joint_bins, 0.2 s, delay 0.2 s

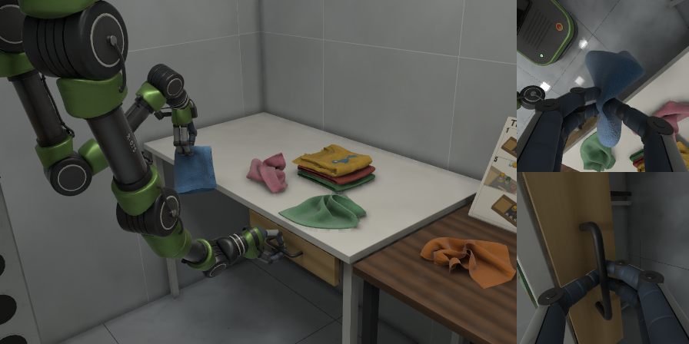R joints -32 13 35 -139 -60 -29, 610 -48 704, 85 -4 -52, -52 4 -85, 0, tips 0 -5 142, 12 3 143, -12 2 143. L joints -5 3 126 -24 -95 -146, 492 224 962, 3 -4 -100, 80 60 0, 2, tips 0 10 142, 12 -10 144, -12 -9 144. Torso joints 630. Base. Camera -183 -1054 1479, 54 75 -38, 80 -60 -5

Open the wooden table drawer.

126 123 135 131 129 125 0 128 130 128 128 128 128 128 128 128 128 128 128 128 128 128 0 128 128 128 128 128 128 128 128 128 128 128 128 128
